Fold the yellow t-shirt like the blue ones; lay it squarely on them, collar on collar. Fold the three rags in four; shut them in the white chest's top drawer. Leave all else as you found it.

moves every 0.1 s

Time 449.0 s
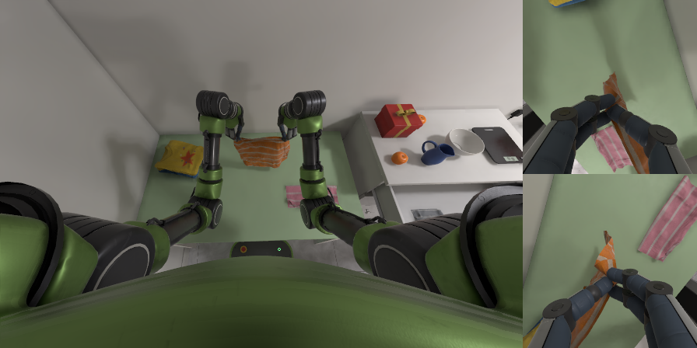C564 R523649369501600501555500416000t500494645i512505647m488504647e549647288 L472650369500600500552500585000t500505644i512498647m488496647e454647289 E500564

B492522521
hold
hold
hold
hold
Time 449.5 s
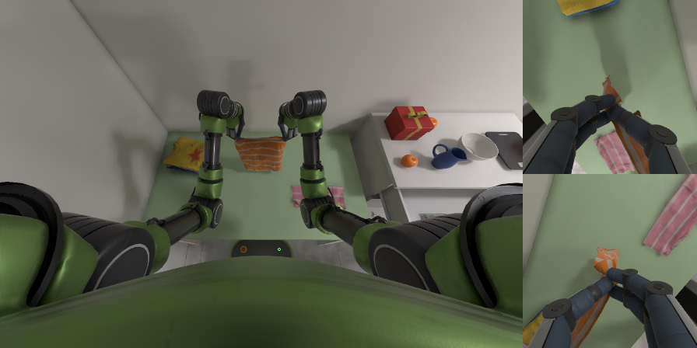C565 R522650369500600500555500416000t500494645i512505647m488504647e544647287 L471650369500600500553500585000t500505644i512498647m488496647e448647287 E500564

R496498497500500500500
hold
hold
hold
R502500500
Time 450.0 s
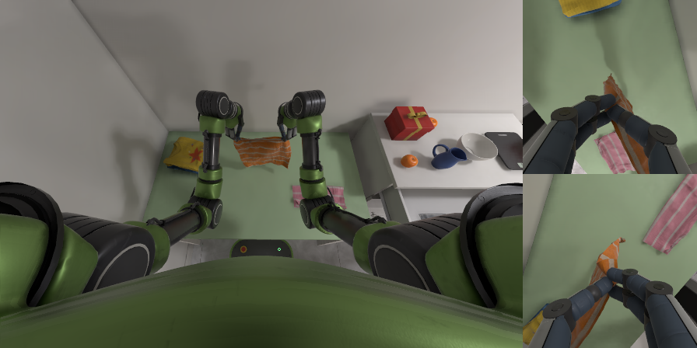C565 R522650369500600500555500416000t500494645i512505647m488504647e545647287 L471650369500600500552500585000t500505644i512498647m488496647e450647287 E500564

hold
hold
hold
hold
hold
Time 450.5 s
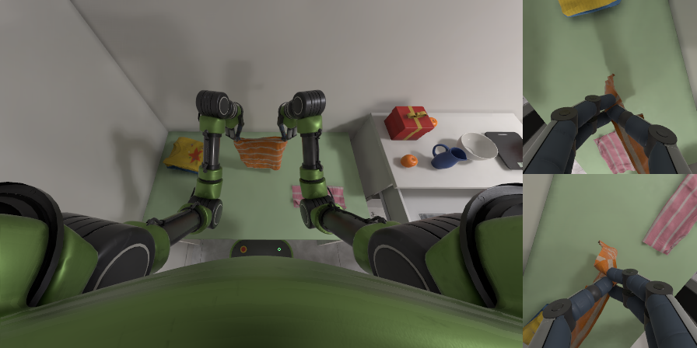C565 R522650369500600500555500416000t500494645i512505647m488504647e545647287 L471650369500600500552500585000t500505644i512498647m488496647e449647287 E500564

hold
hold
hold
hold
hold
